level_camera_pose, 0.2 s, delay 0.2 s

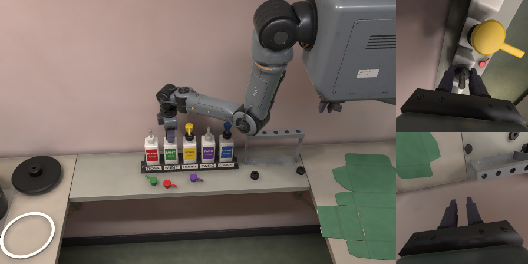R 512 1033 1191, -2 96 26, -100 -1 -7, 24. L -104 1145 1147, 0 100 0, 20 0 -98, 35. Base. Camera 1336, 1 70 71, 100 -1 0
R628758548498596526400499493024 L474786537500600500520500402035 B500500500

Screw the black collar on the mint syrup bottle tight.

L474786537499600500436499424000
